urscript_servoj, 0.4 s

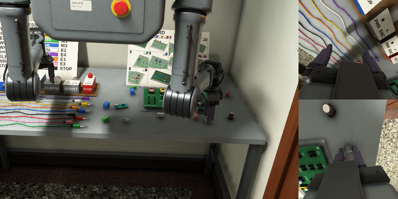R joints -21 -4 23 111 15 -88 48, 270 -409 38, 1 -9 -100, -100 -8 0, 31. L joints -7 0 10 110 7 -103 23, 380 320 103, 0 0 -100, 64 -77 0, 94. Torso joints 519. Base. Camera -847 -104 696, 88 -4 -47, -1 -100 5
servoj([-0.3634, -0.0769, 0.3957, 1.9396, 0.2541, -1.5342, 0.8437]) # right
rq_move(171) # right
servoj([-0.1260, 0.0047, 0.1672, 1.9188, 0.1265, -1.7981, 0.4048]) # left
rq_move(0) # left
set_torso([0.519])
set_base([0.000, 0.000, 0.0000])

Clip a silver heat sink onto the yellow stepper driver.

servoj([-0.3599, -0.0826, 0.3987, 1.9183, 0.2521, -1.5136, 0.8387]) # right
